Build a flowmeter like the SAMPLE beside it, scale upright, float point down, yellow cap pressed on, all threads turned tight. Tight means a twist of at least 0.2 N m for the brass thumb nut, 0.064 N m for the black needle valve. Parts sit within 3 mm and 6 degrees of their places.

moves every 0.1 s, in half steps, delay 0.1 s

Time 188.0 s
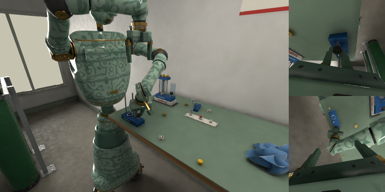C523 R495523415500600501576499565110e427470389 L492601420484589543408503461027e524524458

L497502501498398499500
L498500499498396499500
L498500499498394499500
L498500499501394498500
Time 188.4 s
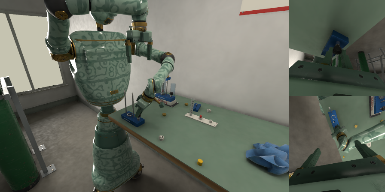C523 R495523414500600501576499565110e427470389 L491601420460590517462500408033e538530473

L499500497502396501500
L501498496500396500500
L501498498500396500500e515536568
L501498498500404500500
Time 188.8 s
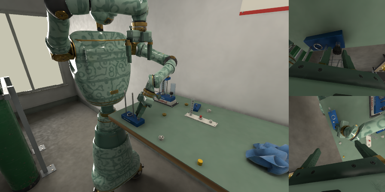C523 R495523414500600501576499565110e427470389 L491601419460590481540498408035e546537491

L500500500499440502500
L498500499501486503487
L497502501502542501500
L498502503501588498500
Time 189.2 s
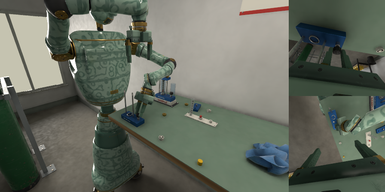C523 R495523415500600501576499565110e427470389 L491601419467589470565499424027e547542498

L498502503500606500500
L498504503500608500493
L499504504498608499500
L499504504498608499500
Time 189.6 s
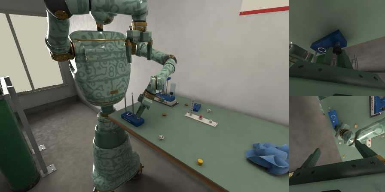C523 R495523414500600501576499565110e427470389 L491601420456590505491501400027e544535484

L499504504500610500500
L501506506499610502500
L502506504497608501500
L502506504497600501500
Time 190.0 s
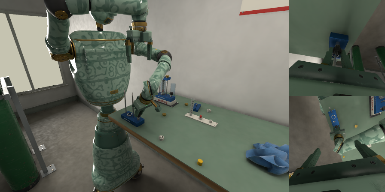C523 R495523414500600501576499565110e427470389 L492601421474589537420502441027e531527465

L501506503500562500500
L501506503500514500510
L499504502497456501508
L497502501498408499500
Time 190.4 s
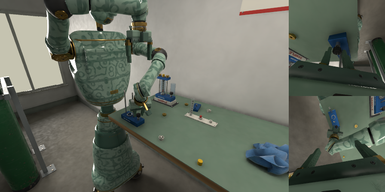C523 R495523414500600501576499565110e427470389 L492601421487589544405502468035e523523457

L497496498500388500500
L497496498500384500500
L497498498500384500500
L499498497500386500500
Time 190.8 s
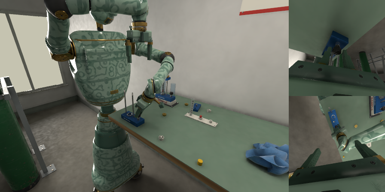C523 R495523414500600501576499565110e427470389 L491602420460590518461501408035e537530472

L499498497500388500500
L499500497500388500500
L499500497500390500500e512550571
L499500497500394500500e497560558
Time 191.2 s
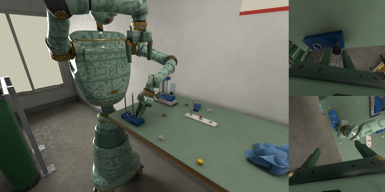C523 R495523414500600501576499565110e427470389 L491602419461590479544498410035e547537491

L501498498499428502500
L501498498499474502487
L500502500502532501500
L499502502503582499500
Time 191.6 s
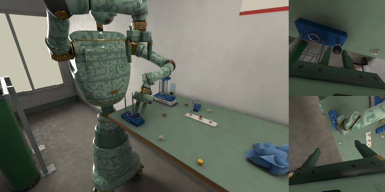C523 R495523415500600501576499565110e427470389 L491601419471589465574498433027e546545500

L499502502501606498500
L499504502498612499500
L501504503497614501493
L501504503498616499504
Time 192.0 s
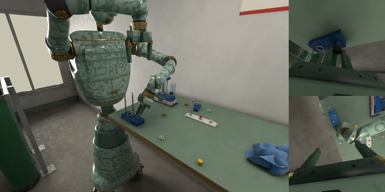C523 R495523415500600500576499565110e427470389 L491601420456590499504500400026e545538488

L501504503498616499500
L502506504497614501500
L503506502499614502500
L503506502499614502500
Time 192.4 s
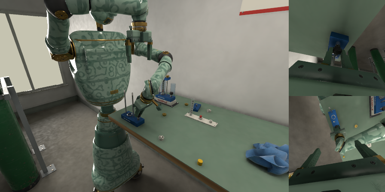C523 R495523414500600501576499565110e427470389 L492601421471589535425502433026e533528467

L503506499499582502500
L503506499499534502500
hold
hold
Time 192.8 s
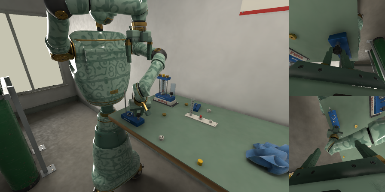C523 R495523415500600501576499565110e427470389 L492601421490589545403502475026e522523457

L499504502498454499510
L497502501497408498509
L497502501498392499500
L498498499500390500500
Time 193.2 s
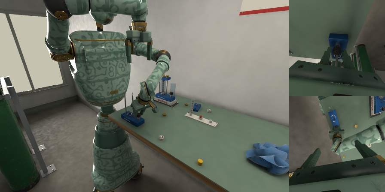C523 R495523414500600501576499565110e427470389 L492602421473590535424502435035e529526463

L497496498500390500500
L498496496500392500500
L499498497500392500500
L499500497500390500500e530540585
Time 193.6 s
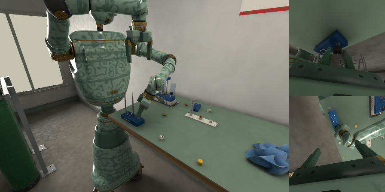C523 R495523414500600501576499565110e427470389 L491602420456590501497500400035e543534482

L499500497500390500500
L501500498500398500500
L498498499499436502500
L498500499499486502487
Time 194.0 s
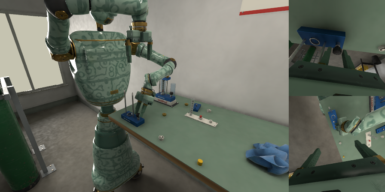C523 R495523415500600501576499565110e427470389 L491601420468589469567498426035e547542497

L500502500502542501500
L498502503503588499500
L499504504501606498493
L499504504500610500500
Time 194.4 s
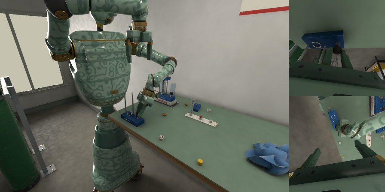C523 R495523415500600501576499565110e427470389 L491601420458590485532499405026e547540493

L499504504500610500500
L499506504498608499500
L501506506498608499500
L502506504499610502500
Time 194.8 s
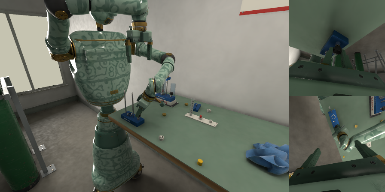C523 R495523414500600501576499565110e427470389 L491601421462590523451501413026e539531475

L502506504499610502500
L502506504497602501500
L503506502500562500500
L501506503500514500510
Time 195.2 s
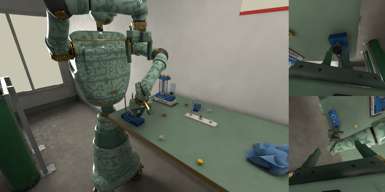C523 R495523414500600501576499565110e427470389 L492601421489589544404503471026e525523459

L499504502497458501509
L497504501498412499500
L498498499500392500500
L497496498500390500500
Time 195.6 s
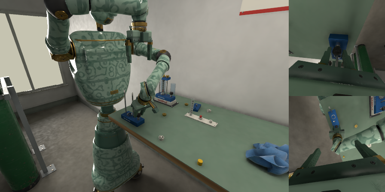C523 R495523414500600501576499565110e427470389 L492602421472590535424502435035e529526463

L498496496498392499500
L498498496500390500500
L499498497500390500500
L499500497500390500500
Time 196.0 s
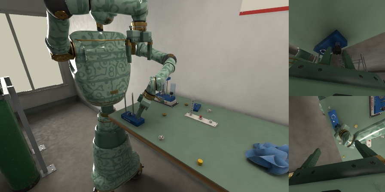C523 R495523414500600501576499565110e427470389 L491602420456590501497500400035e543534482

L499500497500390500500e517538572
L499498497501398503500
L498498499501436503500
L500500500500486500487
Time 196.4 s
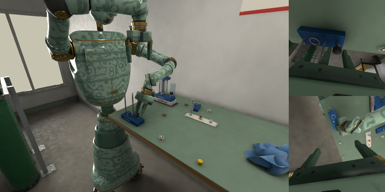C523 R495523415500600501576499565110e427470389 L491601420467589469567498426035e547541497

L499502502501544498500
L498504503503588499500
L498504503500606500500
L499504504500608500493
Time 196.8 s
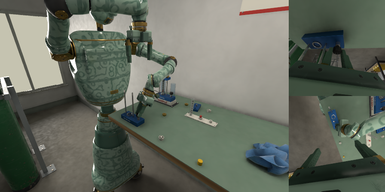C523 R495523415500600501576499565110e427470389 L491602420458590486532500405027e547539493

L501504503500608500504
L501504503498610499500
L502506504497610501500
L502506504499608502500
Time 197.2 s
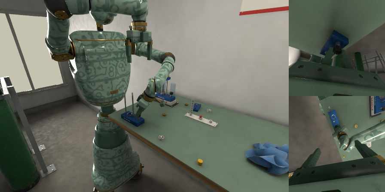C523 R495523415500600501576499565110e427470389 L491601421462590523450501413026e539531475

L503506502500608500500
L503506502498602499500
L502506501497564501500
hold
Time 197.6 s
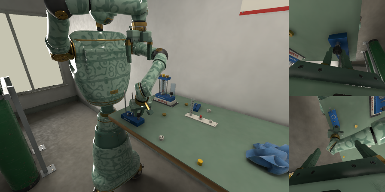C523 R495523414500600501576499565110e427470389 L492601421489589545404503471026e524523458

hold
hold
L499504502498452499510
L496502502498402499509
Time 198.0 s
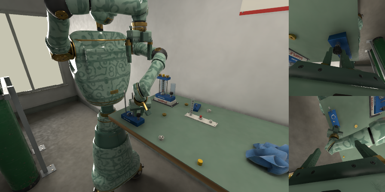C523 R495523415500600501576499565110e427470389 L492601421488589544405502470027e523522457

L497500501498386499500
L498498499500384500500
L497496498500384500500
L498498496500386500500
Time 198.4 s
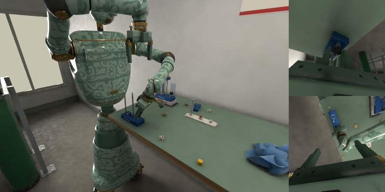C523 R495523414500600501576499565110e427470389 L491602421460590518461501408035e538530473

L498498496500388500500
L499500497500390500500
L499500497500390500500e511552573
L501500498500394500500
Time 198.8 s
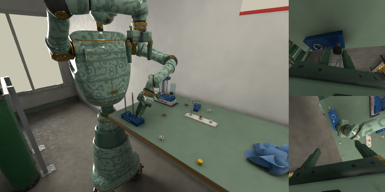C523 R495523414500600501576499565110e427470389 L491602420461590480543498410035e547537492

L502498497499428502500
L501498498499474502487
L500502500502532501500
L498504503503582499492
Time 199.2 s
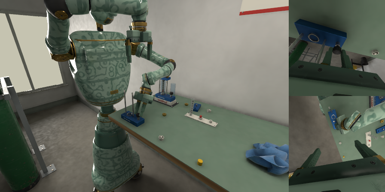C523 R495523414500600501576499565110e427470389 L492601420471589465574498433027e547544500

L497504505501604498500
L497504505500612500500
L498506506500616500500
L498506506498616499500
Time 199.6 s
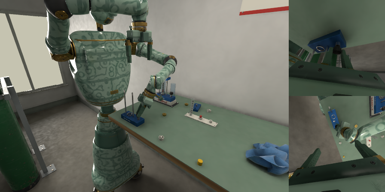C523 R495523414500600501576499565110e427470389 L491601421455590499503500400027e545537488

L499506504498614499500
L501506506499614502500
L501506506499614502500
L502508504499614502500
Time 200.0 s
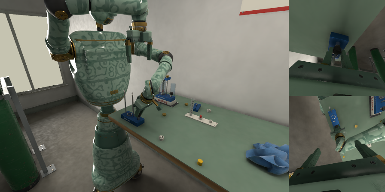C523 R495523414500600501576499565110e427470389 L492601421471589535425502434027e534528468

L502508504499580502500
L501506503497532501510
L498506503498472499508
L497504501500418500500
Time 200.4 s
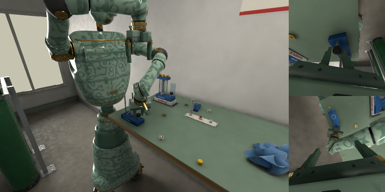C523 R495523414500600501576499565110e427470389 L492602422489589544404502471037e524523458

L497496498497392501500
L497496498498386499500
L497498498500386500500
L498498496500386500500
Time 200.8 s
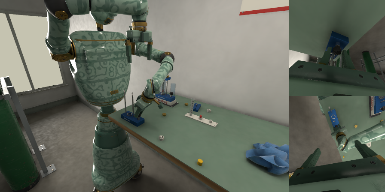C523 R495523415500600501576499565110e427470389 L491602421462590521455501411035e537529471

L501498496500386500500
L499498497500388500500e528540587
L499500497500390500500
L501500498500390500500
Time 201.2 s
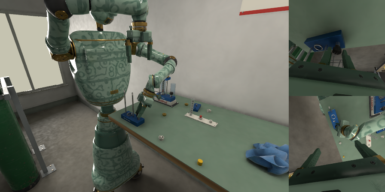C523 R495523414500600501576499565110e427470389 L491602420460590482538498407035e546538491

L501498498499416502500
L499498497499460502500
L497502501502514501487
L498502503502566501500
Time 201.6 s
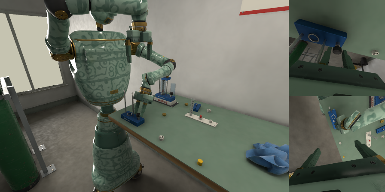C523 R495523415500600501576499565110e427470389 L491602420472589465575498434035e547544500

L498502503502594501500
L499502504500602500500
L501502503498604499493
L501504503498606499504
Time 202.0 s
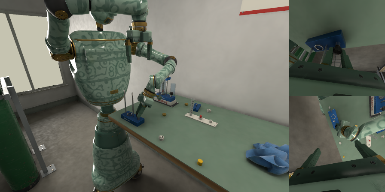C523 R495523415500600501576499565110e427470389 L491602421456589494515500401026e546538491

L501504503498604499500
L502504504498604499500
L503504502497604501500
L503506502497604501500
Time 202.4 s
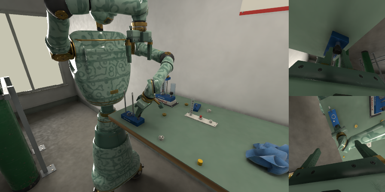C523 R495523414500600501576499565110e427470389 L491602422465589529439502421026e537530472

L503504499497580501500
L501504498497538501500
hold
hold
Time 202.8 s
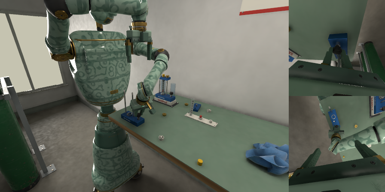C523 R495523415500600501576499565110e427470389 L492601422482589542410502457026e527524460

L501504498500500500500
hold
hold
L498504499498454499510
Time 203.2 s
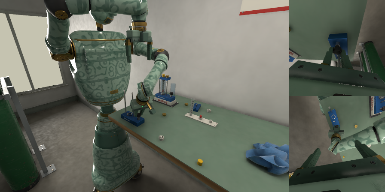C523 R495523415500600501576499565110e427470389 L492601422482589542410502457026e527524460

L498502496498406499509
L498500496498390499500
L498498499498390499500
L498498499500390500500
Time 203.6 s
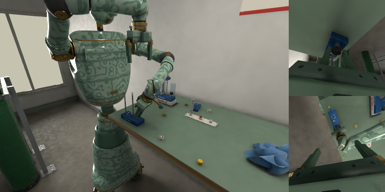C523 R495523414500600501576499565110e427470389 L491602421461590520455501411035e537529471

L498498496500398500500
L499498497500438500500
L500498500501484503487
L499502502502530501500
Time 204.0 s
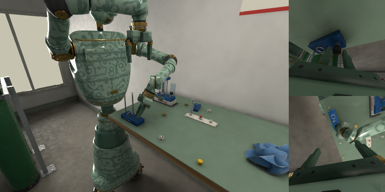C523 R495523415500600501576499565110e427470389 L491602421456590494512499401035e545535487

L499504502500566500500
L499506502500580500493
L501508503500582500493
L501510503500584500504
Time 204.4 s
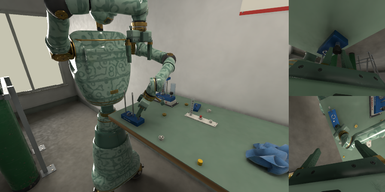C523 R495523415500600501576499565110e427470389 L491602421458589516465501406027e541532478

L501510503498578499500
L501510503498548499500
hold
hold
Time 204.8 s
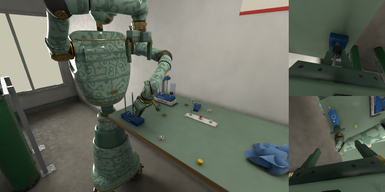C523 R495523415500600501576499565110e427470389 L492602421470589534428502431027e533527466

hold
hold
hold
L501510503500540500500
L502510504500572500500
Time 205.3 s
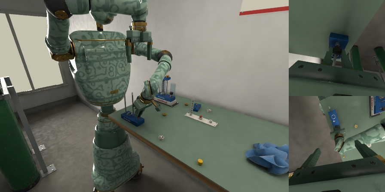C523 R495523415500600501576499565110e427470389 L492602421471589534425501434027e532527466

L501510503500552500500
hold
L501510503498504499500
hold
